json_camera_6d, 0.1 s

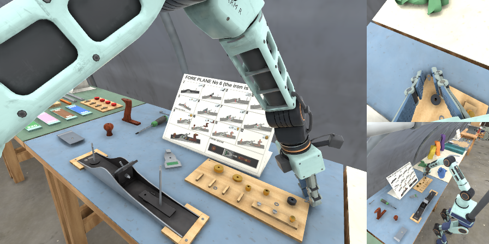R 351 200 543, 46 79 40, 7 42 -91, 22. Base. Camera 423, 4 -91 -41
{"arm": {"position": [0.351, 0.200, 0.543], "rotation": [0.886, -0.443, -0.133, 0.072, 0.417, -0.906], "gripper": 0.022}, "base": [0.000, 0.000, 0.000]}

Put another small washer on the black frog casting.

{"arm": {"position": [0.354, 0.206, 0.546], "rotation": [0.887, -0.443, -0.133, 0.072, 0.417, -0.906], "gripper": 0.022}, "base": [0.000, 0.000, 0.000]}
